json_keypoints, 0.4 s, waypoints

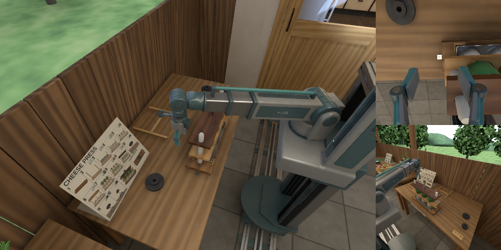R 595 248 279, 0 0 -100, -1 -100 0, 62. Base. Camera 333 816 1030, 25 -64 -73, -94 -35 -1
{"arm": {"points": [595.3, 247.6, 399.4, 595.8, 289.0, 279.6, 594.8, 207.4, 279.2]}, "base": [0.0, 0.0, 0.000]}

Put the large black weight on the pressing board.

{"arm": {"points": [596.0, 247.4, 399.1, 596.4, 288.8, 279.3, 595.4, 207.1, 278.9]}, "base": [0.7, 105.3, -0.001]}
